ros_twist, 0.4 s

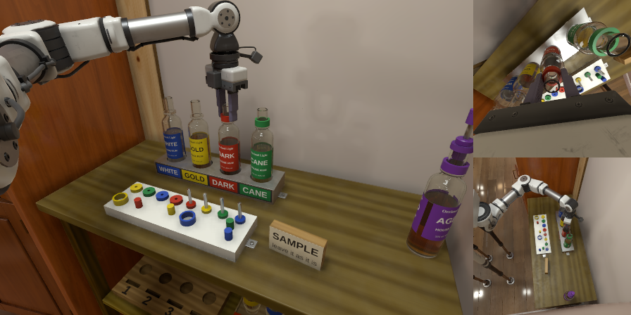R 768 6 215, 0 1 -100, -42 -91 -1, 35. Base. Camera 176 -319 457, 78 40 -48, 44 -90 -4

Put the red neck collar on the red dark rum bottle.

twist: {linear: {x: 0.000, y: 0.000, z: -0.002}, angular: {x: 0.00, y: 0.00, z: 0.00}}
gripper: {position: 0.052}
cmd_vel: {linear: {x: 0.000, y: 0.000}, angular: {z: 0.000}}
